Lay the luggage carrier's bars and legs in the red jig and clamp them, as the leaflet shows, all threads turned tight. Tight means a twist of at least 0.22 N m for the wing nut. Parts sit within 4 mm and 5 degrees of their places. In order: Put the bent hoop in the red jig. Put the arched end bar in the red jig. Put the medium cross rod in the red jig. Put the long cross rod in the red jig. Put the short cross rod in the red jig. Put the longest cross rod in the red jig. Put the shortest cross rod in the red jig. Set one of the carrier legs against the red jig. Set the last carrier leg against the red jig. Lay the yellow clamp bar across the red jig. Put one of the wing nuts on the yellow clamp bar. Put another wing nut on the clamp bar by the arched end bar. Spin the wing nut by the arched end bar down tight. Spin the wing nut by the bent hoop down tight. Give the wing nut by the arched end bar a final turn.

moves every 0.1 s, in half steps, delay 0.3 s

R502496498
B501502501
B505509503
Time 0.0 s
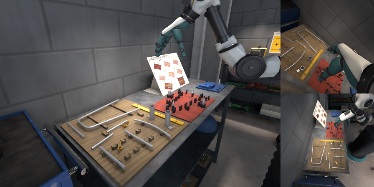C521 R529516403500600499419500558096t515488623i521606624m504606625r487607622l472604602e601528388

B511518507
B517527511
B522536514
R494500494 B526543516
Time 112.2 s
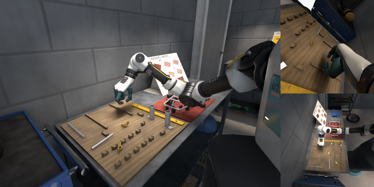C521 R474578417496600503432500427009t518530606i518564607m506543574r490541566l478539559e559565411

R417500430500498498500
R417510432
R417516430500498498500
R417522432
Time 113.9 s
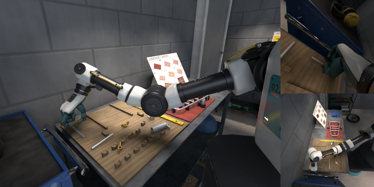C521 R428585380500600500434500425009t518530606i518565607m506543574r490541566l478539559e512553369

R496542510
R500538500502500500500
R502528498
hold
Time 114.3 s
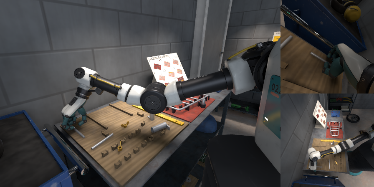C521 R426592384500600500432500427009t518530606i518565607m506543574r490541566l478539559e512551371

R504504498
R504500498i500500501
Rt500505500i500496501
hold
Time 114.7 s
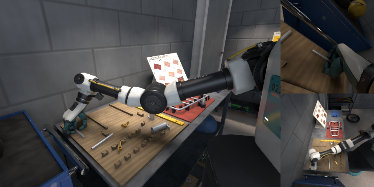C521 R426597384500600500432500427009t518530606i518564607m506543574r490541566l478539559e512551371

Ri500496501
Ri501496501
Ri501496500
Rt500497500i501495500
Rt500496500i500495500
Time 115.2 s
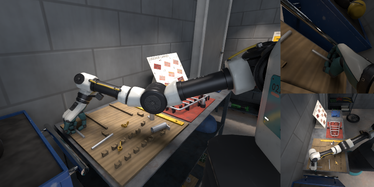C521 R426597384500600500432500427003t518535606i518561607m506543574r490541566l478539559e512551371

Rt500499500i499500500
Rt500503499i500499499m500500499r500500499
Rt500506498i500498498m500500497r500500497l501500498
Rt501507497i501496498
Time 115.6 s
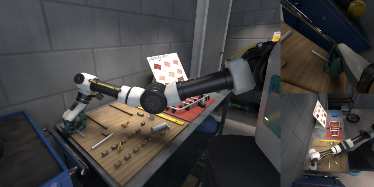C521 R426597384500600500432500427002t518533606i519557607m506543574r490541566l478539559e512551371

Rt501505498m500500497r500500497l501501497
Ri501496499m500500497r500500497l501501497
Rm500500497r500500497
Ri500495499m500500497r500500497l500500498
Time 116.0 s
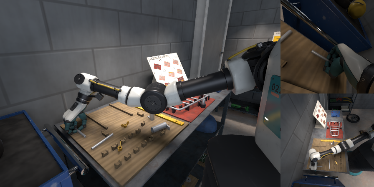C521 R426597384500600500432500427000t518536605i519556606m507544572r490541564l479539558e512551371

Rt500505498m500500497r500500497l500500498
hold
Ri501495498m500500497r500501497l500501498
R504492498
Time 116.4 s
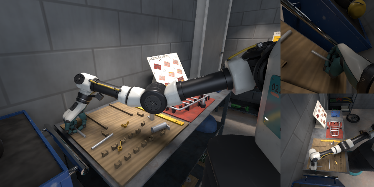C521 R426597384500600500432500427000t518536605i519556606m507544568r490541561l479540555e512551371

R504480498
R502454498i501494497m500501498r499501498l500501499
R502426496
R502400496
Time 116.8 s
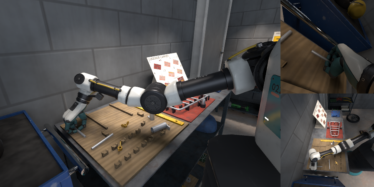C521 R426597384500600500432501427000t518536605i519556607m507544565r490541558l479540553e512551371

R504398496
R502424498
R504468498
hold
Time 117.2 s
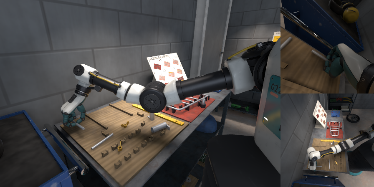C521 R426585384501600500432501427000t517536605i519556608m507545563r490542556l478541551e511549371

R502496498
hold
B498499499
B493496497
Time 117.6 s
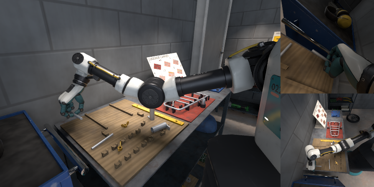C521 R426576384500600500432501427000t517536605i519556608m507545563r490542556l478541551e510546371

B485491493
B477486489
B470481486
B463477483
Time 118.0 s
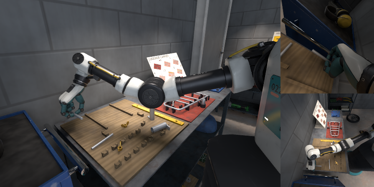C521 R427576385501600500431501427000t517536605i519556608m507545563r490542556l478541551e511546372

B458474480
B454472478
B452471478
B450470477
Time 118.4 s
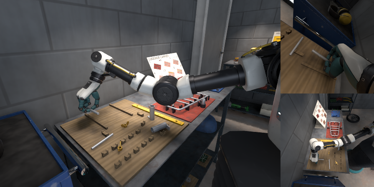C521 R443576395501600500429501430000t517536605i519556608m507545563r490542556l478541551e527546379

B450470477
B452471478
Rt501505499i502494496r500501499l500500499 B455472479
B459475481
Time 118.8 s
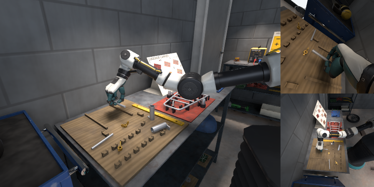C521 R472576412501600500424501435000t517536605i519556608m507545563r490542556l478541551e554546390

B466479484
B472483487
B480487490
B488493494
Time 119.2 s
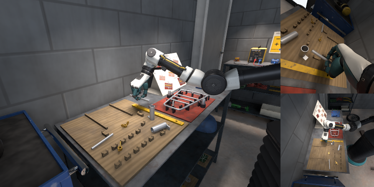C521 R500576425500600500420500439000t518536606i520556608m507545563r490543556l478541551e580545399

hold
hold
hold
hold
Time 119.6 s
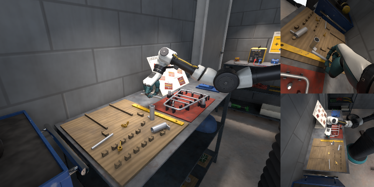C521 R514576431500600500419500442000t518536606i520556608m507545563r490543555l478541550e593545402

hold
hold
hold
hold
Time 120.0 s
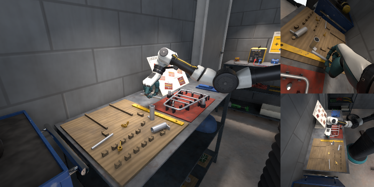C521 R513576431501600500419501442000t518536606i520556608m507545563r490543555l478541550e593545402

hold
hold
hold
R543494518504498504500
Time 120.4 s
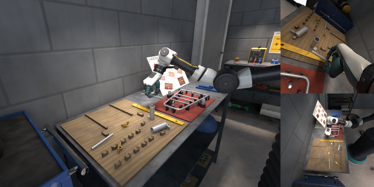C521 R513576431501600500419501442000t518536606i520556608m507545563r490543555l478541550e593546402

R582492540506494506500
R611492557508492506500
R609488557508492506500
R609492555508492506500
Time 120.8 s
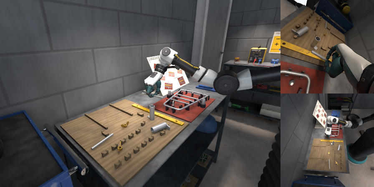C521 R517576433499600502419501441000t518536606i520556608m507545563r490543555l478541550e594548403

R609494555508492508500
R607498555508492508500
R609500557508494506500
R609502557506494506500
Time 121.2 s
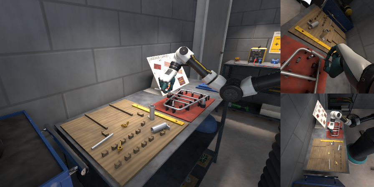C521 R538575445494600508422500437000t518536606i520556608m507545563r490543555l478541550e610561413

R609506557506492508500
R607508555508492508500
R609510555508492508500
R605510553506492508500
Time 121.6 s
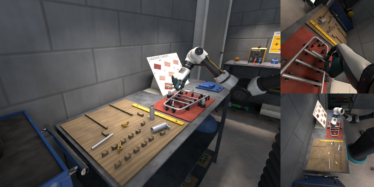C521 R558576457489599513425500434000t518536606i520556608m507545563r490543555l478541550e632565426

R596510549506494506500
R564504533504496504500t502505498i500493495
R529498513
R506496500
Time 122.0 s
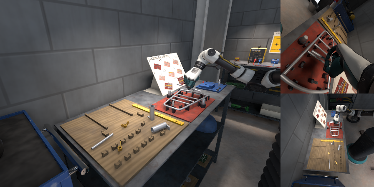C521 R579579468483597517429500430000t518536606i520556608m507545563r490543555l478541550e661558437

hold
hold
hold
R500516502496496494500
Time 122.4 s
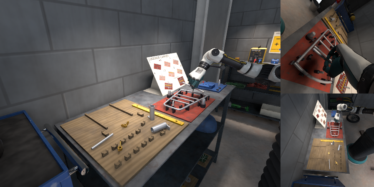C521 R584579471482597518430500429000t519536607i519555607m507545563r490543555l478541550e672550440

R496534506489490488500
R490548508485488485500
R490544506487488483500
R494528500491492488500
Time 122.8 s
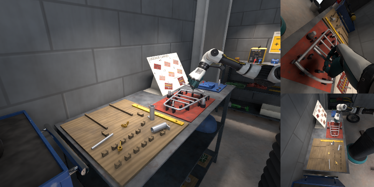C521 R585580472483597517430500428000t520536607i519555607m507545563r490543555l478541550e671551440

R500508496
R504502498
R502508498
R500514498
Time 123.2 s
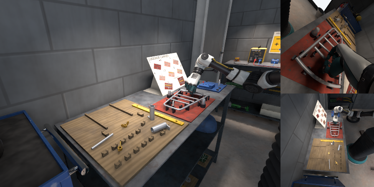C521 R583589473491599507436500423000t520536607i519555607m507545563r490543555l478541550e655559436

R500512498t499504498i501495497
R502506498t499501499i500498499
R502500498t500499500i500501500
Rt501497500i500503500
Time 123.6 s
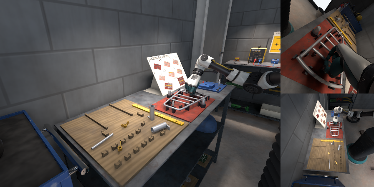C521 R583592473491599507436500423000t520536607i519555607m507545563r490543555l478541550e655560436

Rt501495500i500505500
hold
hold
Rt499498500
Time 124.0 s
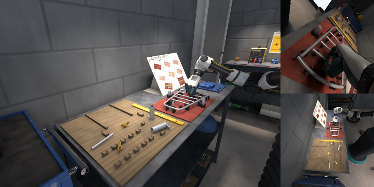C521 R583592473491599507436500423001t520534607i519556607m507545563r490543555l478541550e655560435

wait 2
R500466496
R500432496
R500396498
R502390496
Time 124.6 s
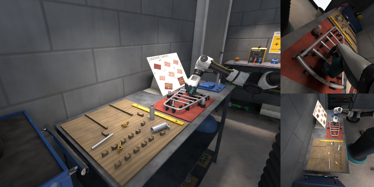C521 R583593473491599507436500423008t520529606i519561607m507545563r490543555l478541550e655560436

R502420498t499502500i499502500m500499505r500499502l500499501
Rt498502500m500500506r500498506l501498505
Rm500500507r500499505l501499504
Rm500500506r500499507l501499506
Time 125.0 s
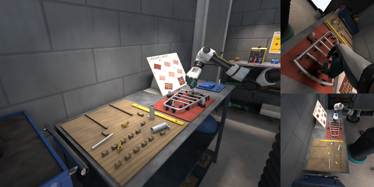C521 R583577473491599508436500423009t520529606i519561607m507545563r490543555l478541550e654555438

Rm500499505
Rr500499505l500499504 B500500503
Rr500500502l500500502 B501501513
Ri500500501r500500502 B502503528
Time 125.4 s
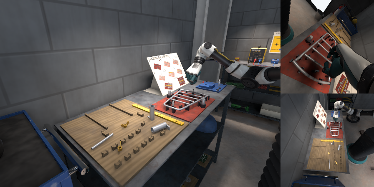C521 R583573473491599507436500423007t518531607i518563607m507544569r490541560l478540555e653553439

Rm500500501 B502504542
Rl501500501 B503505555
B504506565
B504507572
